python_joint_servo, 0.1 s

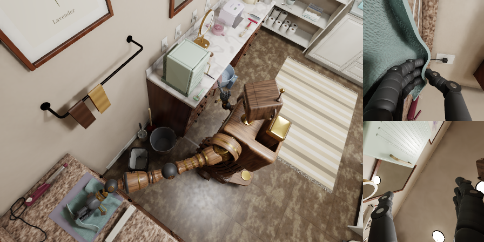R joints -40 16 136 13 58 -47, 314 -254 932, 44 9 90, -75 59 31, 126, tips 0 -75 145, 23 74 147, 0 74 147, -23 74 147. L joints 66 54 24 -39 -35 -121, 541 1014 925, 20 96 -18, 4 18 98, 3, tips 0 10 144, 23 -8 147, 0 -11 147, -23 -8 147. Torso joints 495. Camera 198 712 2105, 16 -40 -90, -82 -56 10
right.servo_j([-0.690, 0.283, 2.375, 0.221, 1.020, -0.813])
right.gripper.move(0.126)
right.move_thumb(0.000, -0.075, 0.145)
right.move_index(0.023, 0.074, 0.147)
right.move_middle(0.000, 0.074, 0.147)
right.move_ring(-0.023, 0.074, 0.147)
left.servo_j([1.145, 0.942, 0.410, -0.673, -0.607, -2.112])
left.gripper.move(0.003)
left.move_thumb(0.000, 0.010, 0.144)
left.move_index(0.023, -0.008, 0.147)
left.move_middle(0.000, -0.011, 0.147)
left.move_ring(-0.023, -0.008, 0.147)
torso.move(0.495)

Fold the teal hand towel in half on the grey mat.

right.servo_j([-0.690, 0.283, 2.374, 0.223, 1.020, -0.814])
left.servo_j([1.156, 0.971, 0.373, -0.574, -0.495, -2.214])
left.gripper.move(0.000)
left.move_thumb(0.000, 0.009, 0.144)
left.move_middle(0.000, -0.009, 0.146)
